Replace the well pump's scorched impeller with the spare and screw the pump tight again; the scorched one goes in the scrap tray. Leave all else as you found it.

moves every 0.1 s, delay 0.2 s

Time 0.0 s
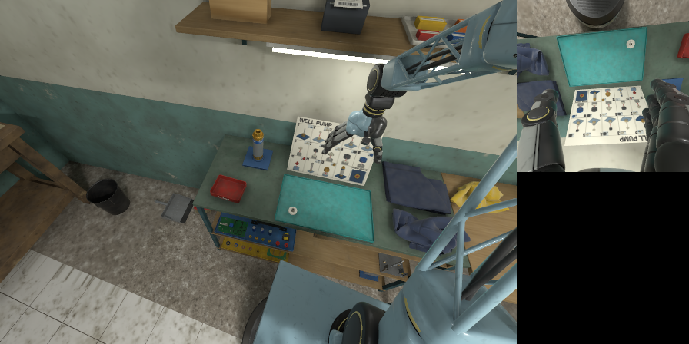C554 R587643383500600500407500537152t500408676i530590678m500590678r470590678e578506289

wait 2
R500499500
Re499504497
Re498506495
Re498508494
Re498509494
Re498511493
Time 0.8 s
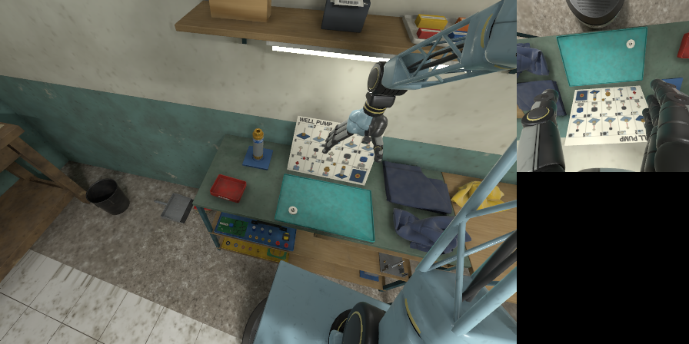C554 R587641383500600500407500537152t500408676i530590678m500590678r470590678e578506288

Re497513492
Re496514491
Re496515491
Re497516491
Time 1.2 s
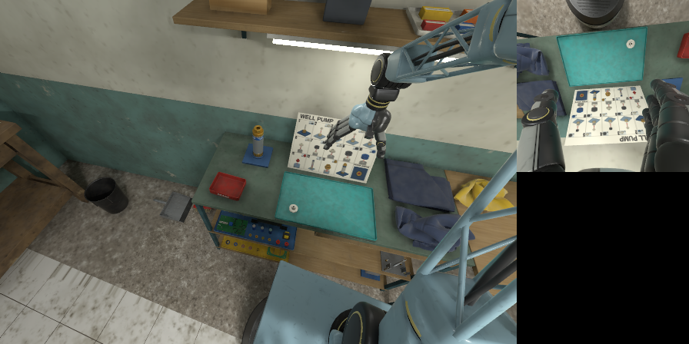C554 R587636383500600500407500537152t500408676i530590678m500590678r470590678e577505286

Re497517491
R500499500e496518491
Re496518491
Re497519492
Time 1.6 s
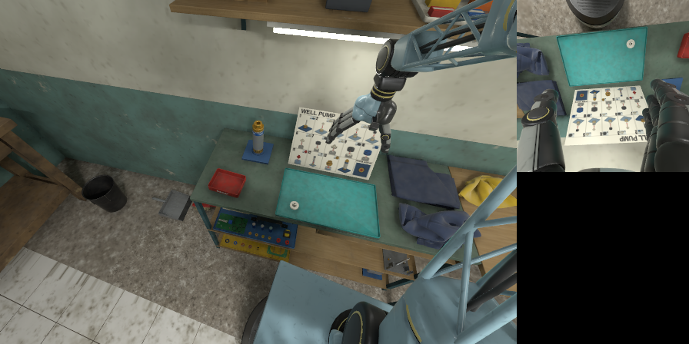C554 R587628383500600500407500537152t500408676i530590678m500590678r470590678e575503282

Re497519492
Re497519492
Re497519493
Re497519494
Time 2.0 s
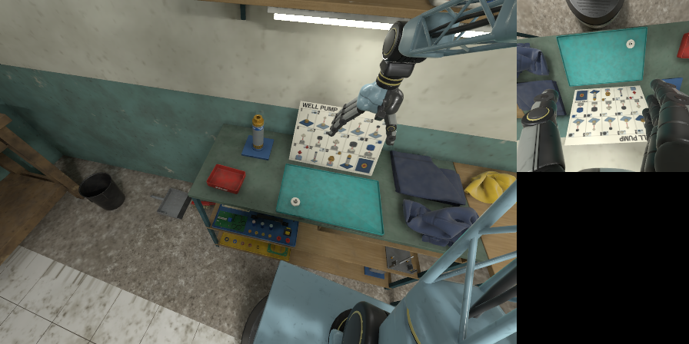C554 R587618383500600500407500537152t500408676i530590678m500590678r470590678e574502278

Re497519494
Re497519494
R500500500e498520494
R500501500e498521495
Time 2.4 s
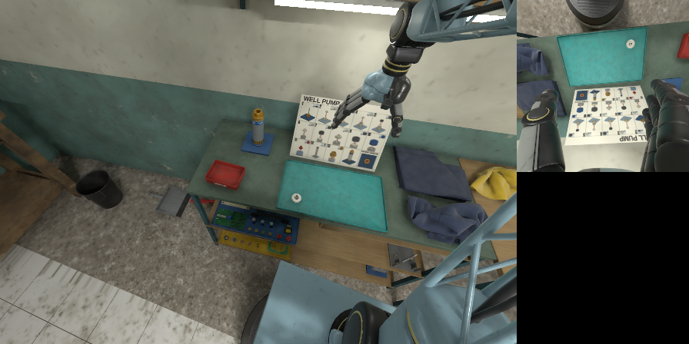C554 R587610383500600500407500537152t500408676i530590678m500590678r470590678e573501275

Re498521495
Re498517496
Re499513497
Re499509499
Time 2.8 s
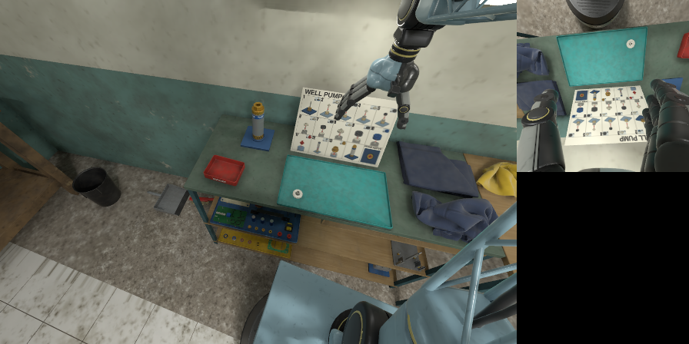C554 R587601383500600500407500537152t500408676i530590678m500590678r470590678e572500273

R500501500
Re499505500
hold
hold
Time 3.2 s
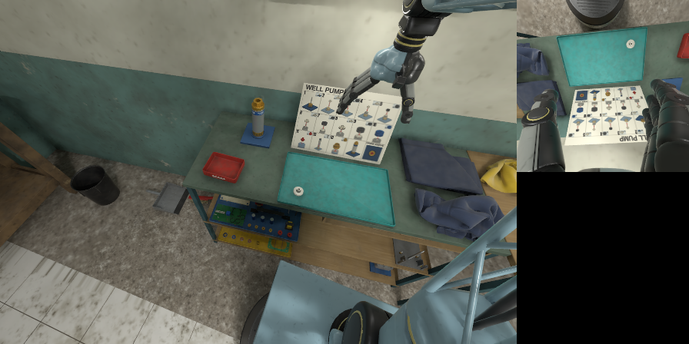C554 R587597383500600500407500537152t500408676i530590678m500590678r470590678e571500272

hold
hold
R493503502t500501500i500499500m500499500r500499500
R483505505500502500500t500505500i500495500m500495500r500495500
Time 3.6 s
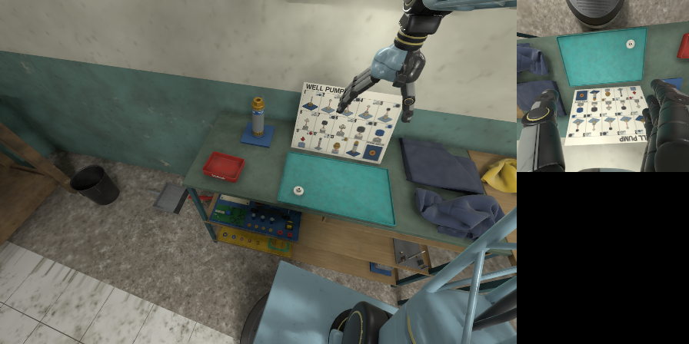C554 R587596383500600500407500537152t500408676i530590678m500590678r470590678e571499272

R469509510500509500500t500508500i500492500m500492500r500492500
R459511513500517500500t500510500i500490500m500490500r500490500
R457512514500525500500t500510499i500490499m500490499r500490499
R459512513500531500500t500509499i500489499m500489499r500489499
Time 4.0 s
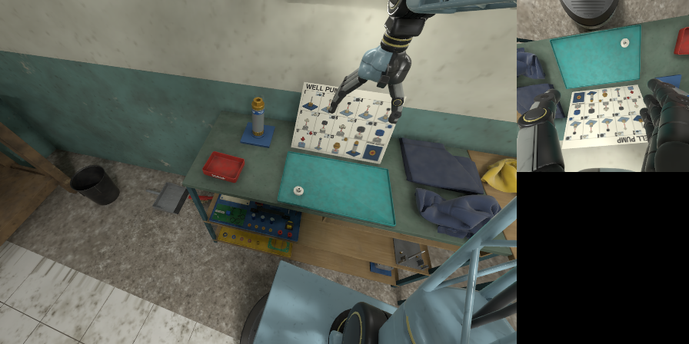C554 R578598386500600500411500545146t500414676i530583679m500583679r470583679e570500273

R462511512500535501500t500507500i500489500m500489500r500489500
R463510512500536501500t500506500i500489500m500489500r500489500
R464510513501536500500t500506500i500489500m500489500r500489500
R465510513501536500500t500507500i500489500m500489500r500489500
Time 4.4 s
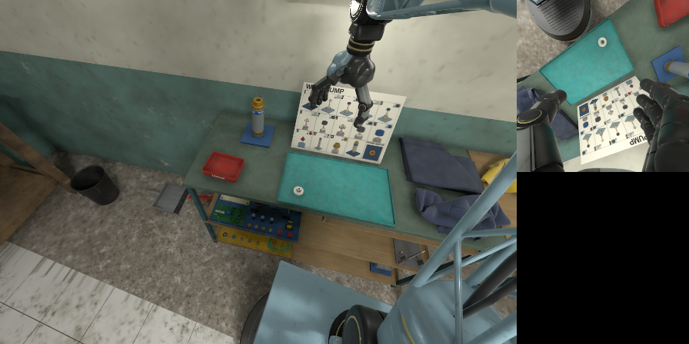C554 R563602391500600500434501575125t500423676i530572678m500572678r470572678e567502279

R466511515501537500500t500508499i500489500m500489500r500489500
R466511517500538501500t500509499i500488500m500488500r500488500
R466511519500538500500t500510500i500488500m500488500r500488500
R467511520500538500500t500510500i500488500m500488500r500488500
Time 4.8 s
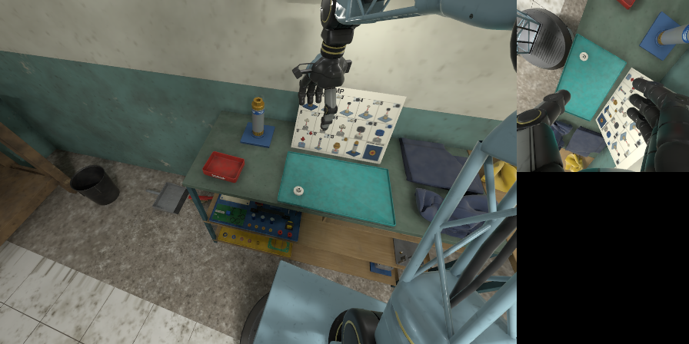C554 R547607397500600500486500599102t500431676i530557678m500557678r470557678e563504286

R467511522501538500500t500510500i500495500m500495500r500495500
R468511525501539500500t500511500i500495500m500495500r500495500
R470512527501539500500t500510500
R471512529501540500500t500510500
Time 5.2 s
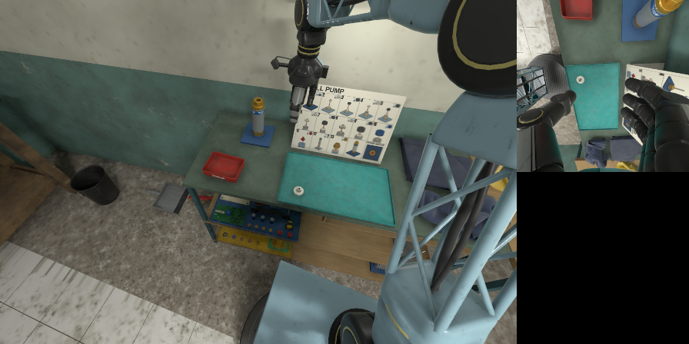C554 R535611405500600499533500594082t500441676i530546678m500546678r470546678e557508296

R472512531501541500500t500503500i500498500m500498500r500498500
R473512533501542500500i500499500m500499500r500499500
R473513535500543500500t500502500
R475513538500544500500t500503500i500499500m500499500r500499500
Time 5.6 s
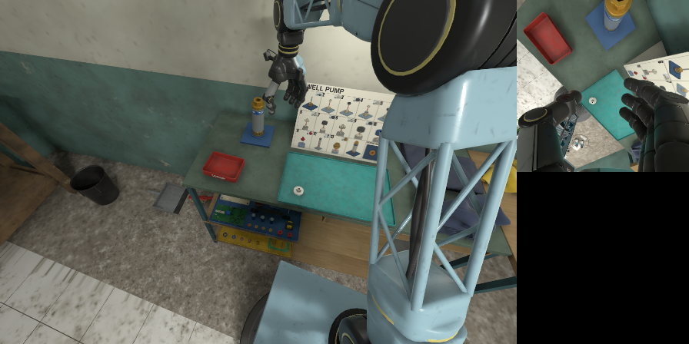C554 R522616418501600499583500555070t500451676i530544678m500544678r470544678e548515308

R476513540501544500500t500509499i500496500m500496500r500496500
R477513541501544500500t500501500i500501500m500501500r500501500
R477513542501539500500t500502500i500499500m500499500r500499500
R477513543501533500500t500499500i500502500m500502500r500502500e483545537
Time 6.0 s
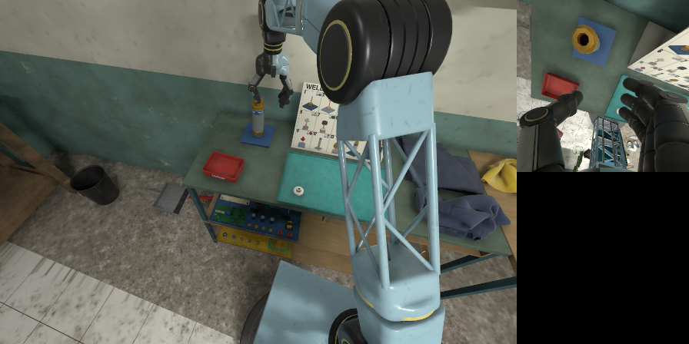C554 R511622433500600499600500496064t500455676i530542678m500542678r470542678e538527322

R479512539501523500500e488545534
R483510533501513500500
R489510522501505500500
R494510512
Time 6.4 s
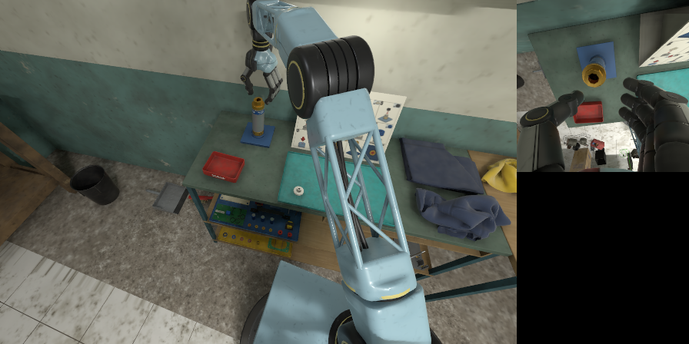C554 R502626449500600499590499456065t500454676i530543678m500543678r470543678e530546336

R499505504
R501501501
hold
hold
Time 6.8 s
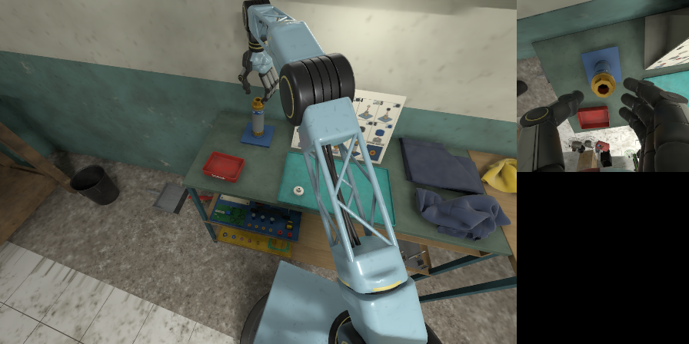C554 R500630454500600499589499454065t500454676i530543678m500543678r470543678e527555342

hold
R500500500
R501503501
R503512502
R504523502
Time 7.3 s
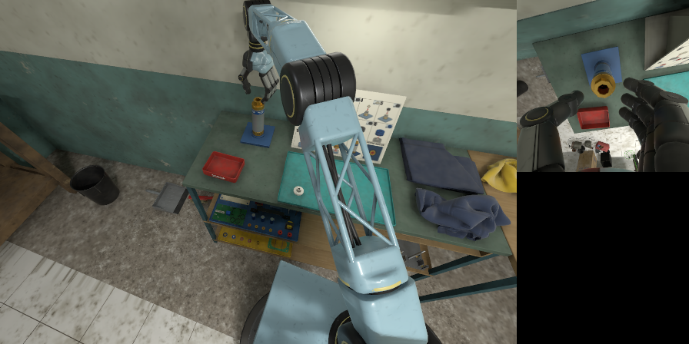C554 R500630454500600499589500454065t500454676i530543678m500543678r470543678e528555342

R503535502
R501543501
R501546500
R500541500
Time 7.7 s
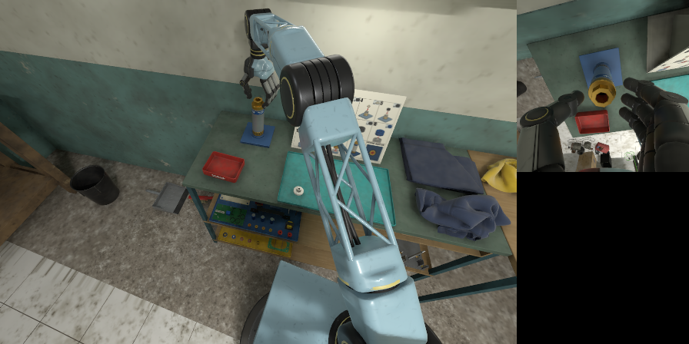C554 R501638455500600499589499454065t500454676i530543678m500543678r470543678e528557344

R500529500
R500517500
R501508499
hold
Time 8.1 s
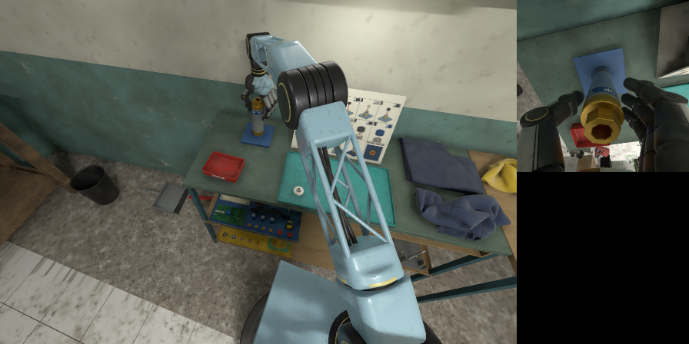C554 R501654455500600499589499454065t500454676i530543678m500543678r470543678e527561345

hold
hold
hold
Rt500514501i500492501m500492501r500492501
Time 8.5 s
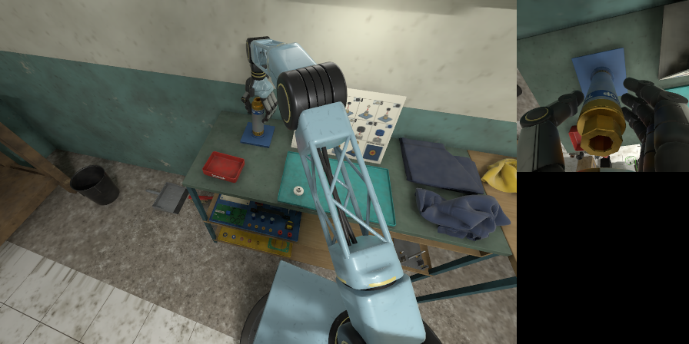C554 R501656455500600499589500454065t500454676i530543678m500543678r470543678e527561346

Ri500488498m500488498r500488498
Rt500520497i500487498m500487498r500487498
Rt500523493i500487497m500487497r500487497
Rt500524492i500487497m500487497r500487497
R502500499500500500500i500488496r500488496
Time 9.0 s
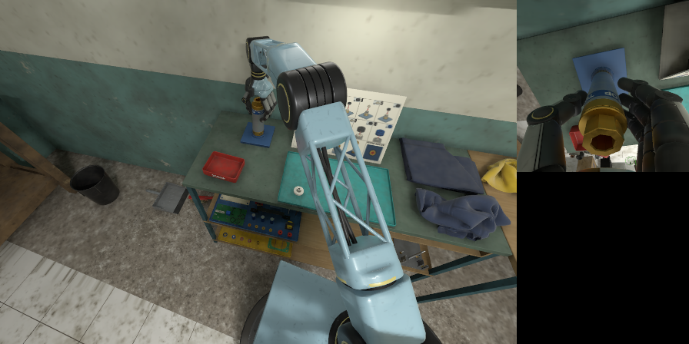C554 R501656455500600500589500454052t500462677i530532677m500537678r470532677e527561346

Rt500521494i500488496m500485497r500488496
Ri500488496r500488496
Ri500488495r500488496
Ri500488495
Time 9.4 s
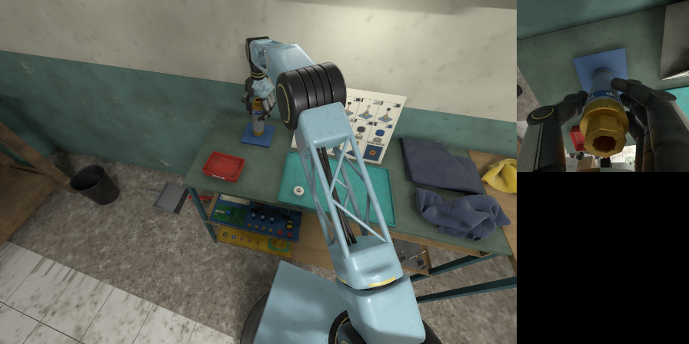C554 R500657455500600500589500454051t500464676i530521674m500538678r470525675e527561346

hold
hold
R502499499500494500500
R502499499500486500500
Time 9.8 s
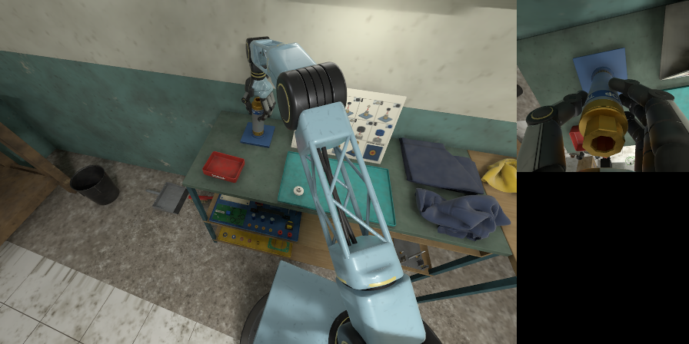C554 R501657455500600500589500454051t500463676i530517673m500537678r470524675e527561346

R502499499500476500500
R502499499500467500500
R501499499500459500500
R501499499500453500500
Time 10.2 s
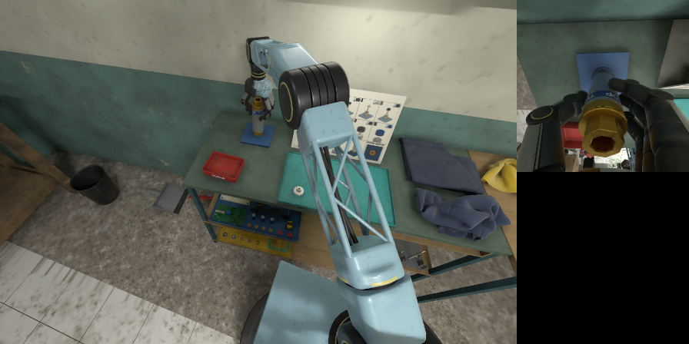C554 R500657455500600500597500475051t500463676i530517672m500537678r470523675e528561346

R501499499500451500500
R502499499500451500500
R502499499500451500500
R502499499500451500500
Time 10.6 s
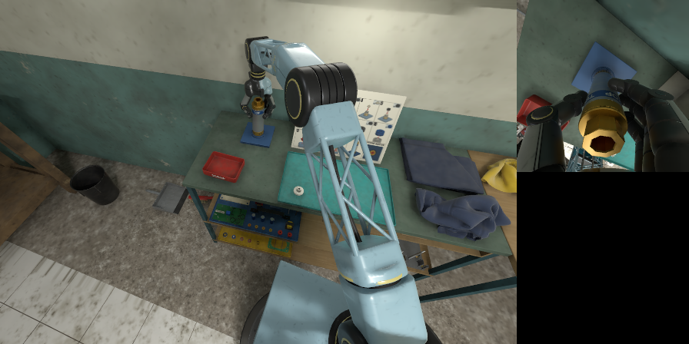C554 R500657455500600500593500537051t500463676i530516672m500537678r470524675e531561347

R502499499500451500500
R502499498500451500500
R502499498500451500500
R502499499500452500500e515502504
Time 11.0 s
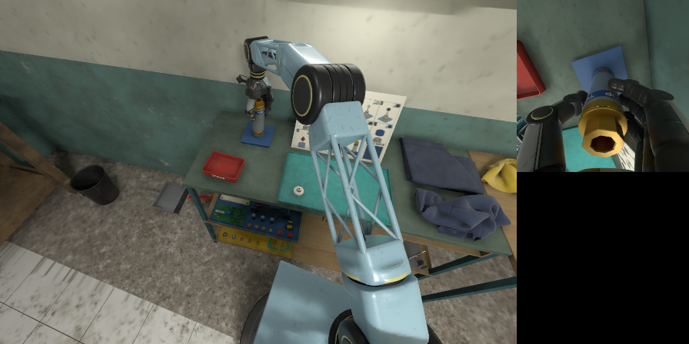C554 R500656455500600500548500588051t500463676i530516672m500537678r470524675e536561348

R502499499500452500500
R503499499500452500500
R503499499500452500500
R503499499500453500500
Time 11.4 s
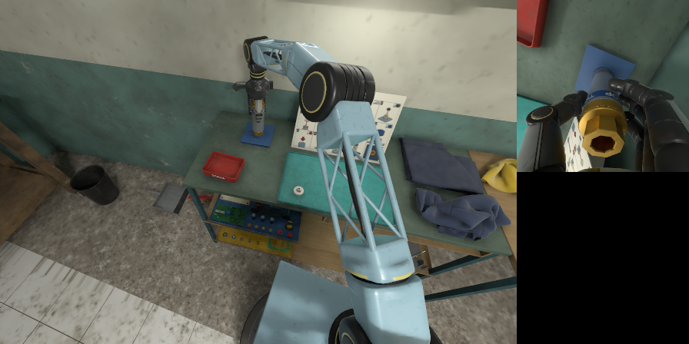C554 R500656455500600500491500600051t500463676i530516672m500537678r470524675e541561349

R503499499500454500500
R503498499500454500500
R503499500500453500500
R503499500500453500500
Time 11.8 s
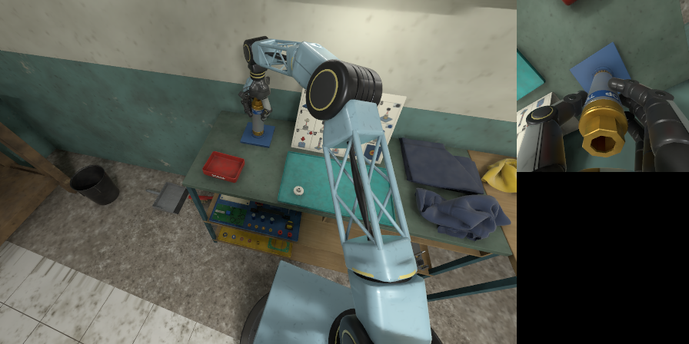C554 R500656454501600500426500567051t500463676i530517672m500537678r470524675e545562350

R503498500500454500500
R502499500500454500500
R502499500500454500500
R502499500499454500500
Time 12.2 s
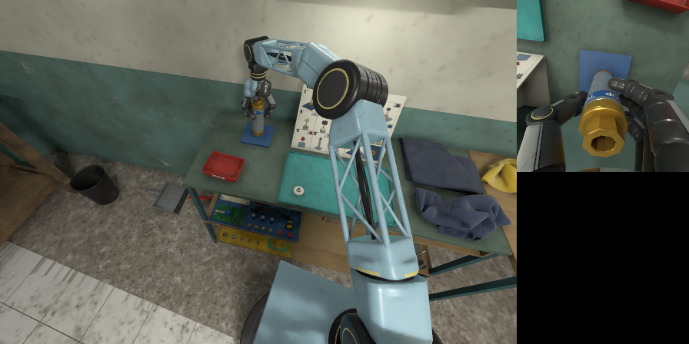C554 R501656454500600501400500509051t500463676i530516672m500537678r470524675e549563351

R502499500499454500500
R502498500500454500500e513507504
R502498500500454500500
R502499500500454500500
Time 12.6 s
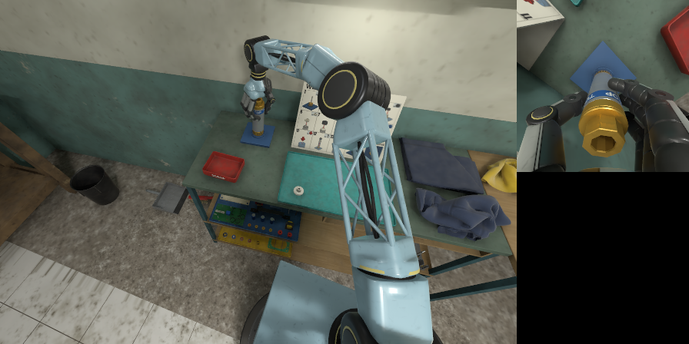C554 R501656454500600500416500446051t500463676i530516672m500537678r470524675e553565353

R502499500500457500500
R502498500500472500500
hold
R501499499
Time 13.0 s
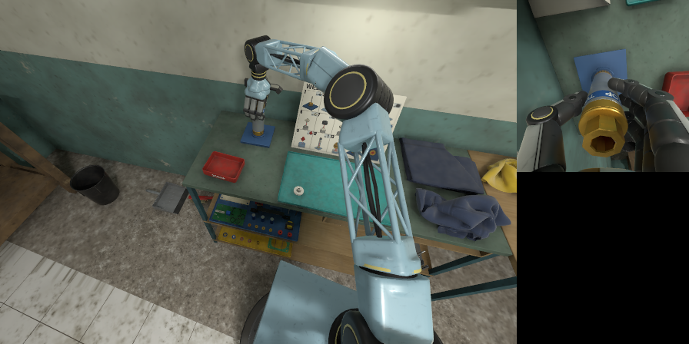C554 R501656455500600500463500407051t500463676i530516672m500537678r470524675e557568354

hold
Rt500495500i500506499m500507500r500507500
Rt500483500m500510500r500506499
Rm500511500r500505498
Rt500484499i500505498r500506498
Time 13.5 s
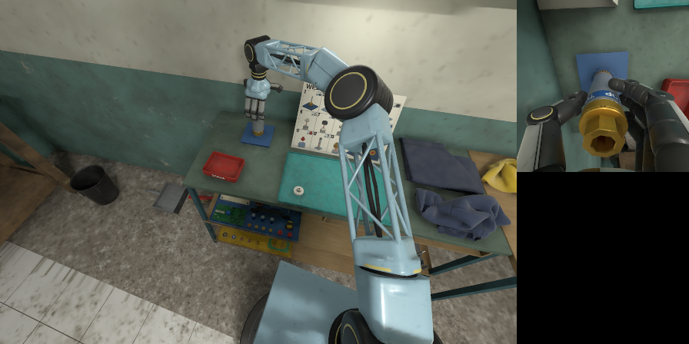C554 R501656455500600500466500406054t500461676i530518672m500539678r470526675e557569354

Rt500498500i500506499m500500501r500505500
Rt500505500i500509501m500497500r500503502
Ri500506503r500498502
Ri500500502m500498500r500495502
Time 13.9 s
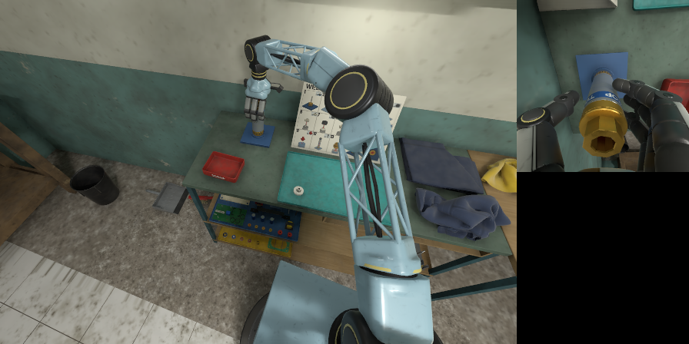C554 R501656455500600500466500406076t500447676i530525670m500547678r470533673e557568355

Ri500497502r500496502
Ri500497502r500498502
Rr500501502
Ri500500502
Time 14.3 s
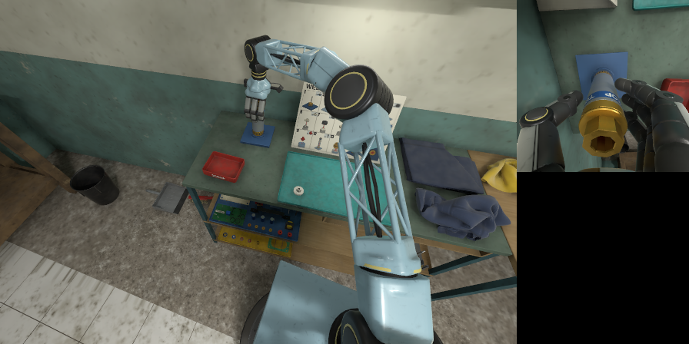C554 R501656455500600500466500406068t500453676i530527673m500544678r470530676e557568355

Ri500501502
R500499500500503500500i500502503
R500499500500518500500i500503502
R500500499500534500500i500503502
R500500499500544500500
R500499499500546500500
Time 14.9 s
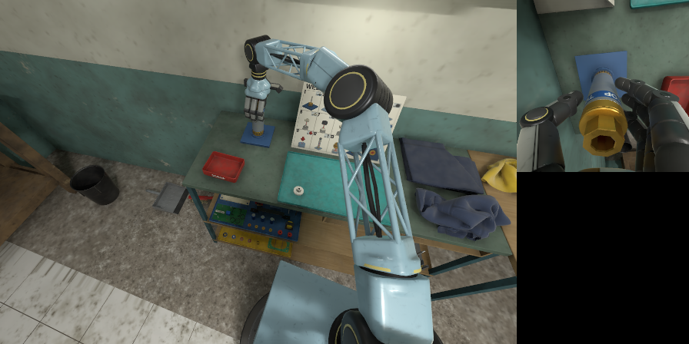C554 R501656455500600500457500410068t500453676i530529677m500544678r470531678e556568354

R500499500500546500500
R499500499500546500500
R499500499500546500500
R500499500500546500500e494496497
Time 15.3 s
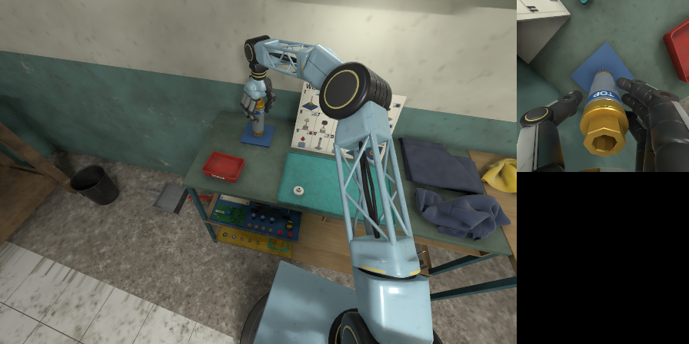C554 R501656454500600500416500446068t500453676i530531678m500544678r470531678e553565353

R500499500500546500500
R500500500500546500500
R500499500500546500500
R499499500500545500500
